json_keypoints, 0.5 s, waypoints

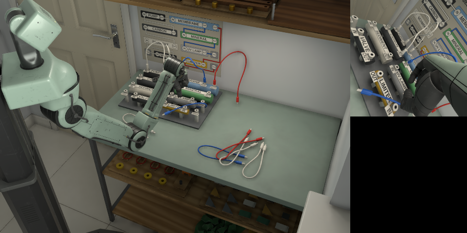R 596 357 143, 17 -7 -98, 31 95 -1, 8, tips 22 37 128, 24 76 130, 8 52 90, -14 49 79. Base. Camera 150 -1047 1249, 22 73 -65, 95 -32 -4
{"arm": {"points": [575.9, 364.9, 260.7, 592.1, 343.5, 142.8, 600.6, 370.3, 142.5], "thumb": [22.2, 36.8, 128.2], "index": [23.9, 75.7, 130.3], "middle": [7.7, 52.4, 89.6], "ring": [-13.8, 48.6, 79.4]}, "base": [0.0, 0.0, 0.000]}

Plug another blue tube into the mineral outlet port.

{"arm": {"points": [562.3, 303.4, 244.3, 566.9, 317.5, 124.4, 568.9, 345.3, 131.2], "thumb": [22.2, 36.9, 128.1], "index": [23.8, 76.2, 130.4], "middle": [7.3, 52.2, 89.6], "ring": [-13.1, 48.6, 79.0]}, "base": [0.2, 0.0, 0.000]}
